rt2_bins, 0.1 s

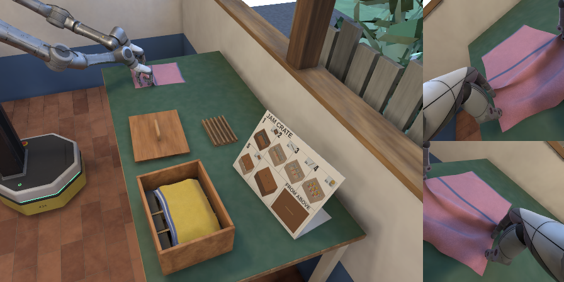R 781 -121 17, -7 0 -100, 100 0 -7, 16, tips 15 26 134, 17 70 135, 7 47 80, -11 44 71. L 783 104 18, -6 0 -100, -100 0 6, 17, tips 15 -27 135, 16 -72 135, 7 -47 80, -11 -44 71. Base. Camera 586 -1749 1046, 26 68 -68, 94 -34 2

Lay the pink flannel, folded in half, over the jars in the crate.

0 132 128 128 128 128 128 197 128 128 128 128 129 128 128 128 128 128 128 128 132 128 129 128 128 128 198 128 128 128 129 127 128 128 128 128 128 128 128 128 128 128
